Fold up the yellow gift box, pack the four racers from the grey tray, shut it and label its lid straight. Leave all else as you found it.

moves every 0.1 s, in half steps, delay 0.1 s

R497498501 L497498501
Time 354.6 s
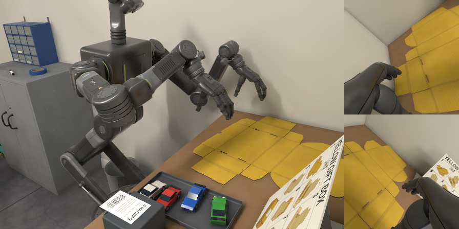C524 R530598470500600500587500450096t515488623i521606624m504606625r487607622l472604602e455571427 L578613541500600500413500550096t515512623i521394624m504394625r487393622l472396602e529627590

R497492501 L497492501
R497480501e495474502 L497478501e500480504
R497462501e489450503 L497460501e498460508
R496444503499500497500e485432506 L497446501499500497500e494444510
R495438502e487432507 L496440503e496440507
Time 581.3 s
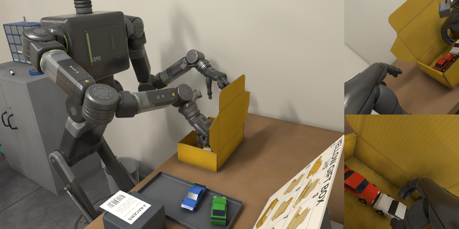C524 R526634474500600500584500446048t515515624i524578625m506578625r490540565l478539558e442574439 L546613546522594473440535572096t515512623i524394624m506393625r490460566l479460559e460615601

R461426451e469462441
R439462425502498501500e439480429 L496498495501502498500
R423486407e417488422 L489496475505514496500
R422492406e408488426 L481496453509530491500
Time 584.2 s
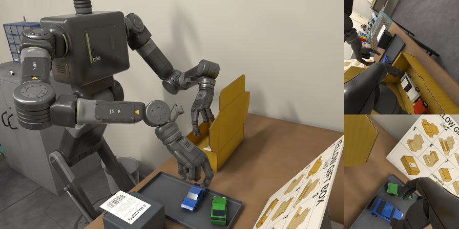C524 R509626414500600500587500451048t515515624i524578625m506578625r490540566l479539559e411562412 L525622490527595483560498580096t515512623i524394624m506393625r490460566l479460559e496605578

hold
hold
hold
R498522503 L499526502
R497546505500498500500 L499554502
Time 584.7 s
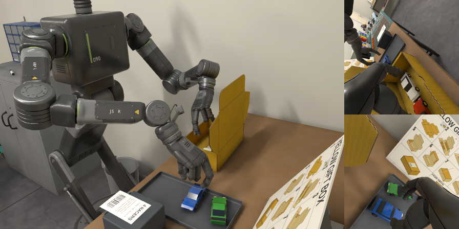C524 R509626414500600500587500451048t515515624i524578625m506578625r490540566l479539559e411562412 L525622491527595483560498580096t515512623i524394624m506393625r490460566l479460559e496605578

R497560505 L497574501
R499554502 L500572500
R499548502 L507560495
R498540503 L517544491e490506485
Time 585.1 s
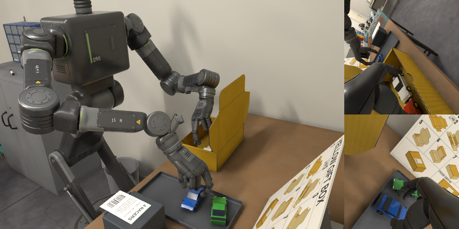C524 R509635415500600500588500452048t515515624i524578625m506578625r490540566l479539559e412566414 L525634490526595483560498580096t515512623i524394624m506393625r490460566l479460559e492607580

R497524501 L526520482
L533506477
L539500476m500501500
L538498477
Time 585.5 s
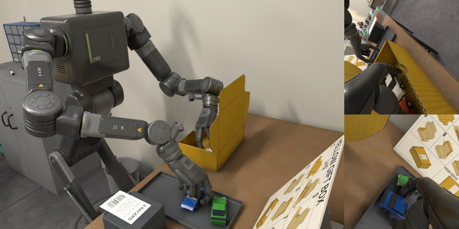C524 R509641415500600500588500452048t515515624i524578625m506578625r490540566l479539559e412569415 L529639488527595483560498580096t515513623i524394624m506393625r490460566l479460559e493607576

L525498484
Lt501498501
hold
hold
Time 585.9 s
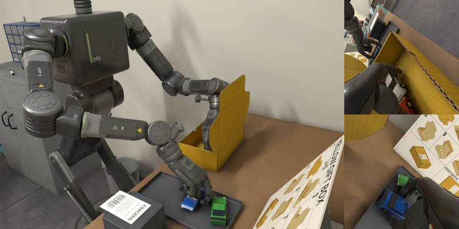C524 R509641415500600500588500452048t515515624i524578625m506578625r490540566l479539559e412569415 L534640484527595483560498580096t515513623i524394624m506394625r490460566l479460559e496604572

R499498502
Lt500501500
Rt500505500i500495500m500495500
hold
Rm500495500 L499498502
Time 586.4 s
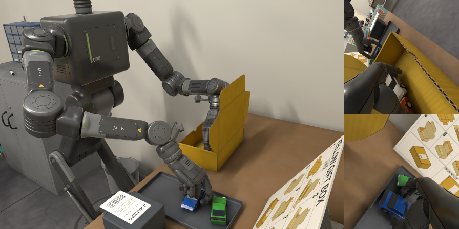C524 R509641415500600500588500452047t515516624i524577625m506577625r490540566l479539559e412569415 L534640484527595483560498580096t515512623i524394624m506394625r490460566l479460559e496605572

Rt500504500i500496500m500495500
Rt500504500i500496500m500495500
Rt500499500i500496500m500501500
Rt500504499i500499500m500498499
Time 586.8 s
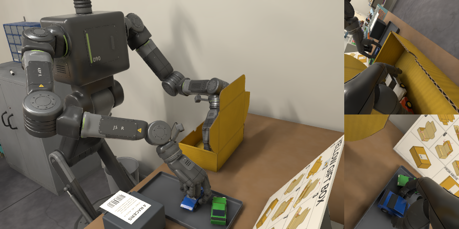C524 R509641415500600500588500452037t515520625i524572625m506572626r490540566l479539559e412569415 L534640484527595483560498580096t515513623i524394624m506394625r490460566l479460559e496605572

Rt500511498i499497499m500495498r500500498l500500498
Rt501518497i499494499m500492498r500500497
Rt501518497m500492498l501500497
R499496502t501517496i499492498m500491497r500500497 L492480507
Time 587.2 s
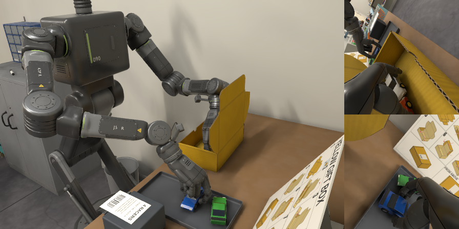C524 R509641415500600500588500452035t515522624i523572625m506572625r490540564l479539558e412569415 L534640484527595483560498580096t515513623i524394624m506394625r490460566l479460559e496605572

R499494502i499491498m499490497r500500497l501501498 L481448514
R499470502l500500498 L472414521
R498430503t501517496r500500497l500500498e494464483 L470392520
R491402520e488454477 L477388524499494502500
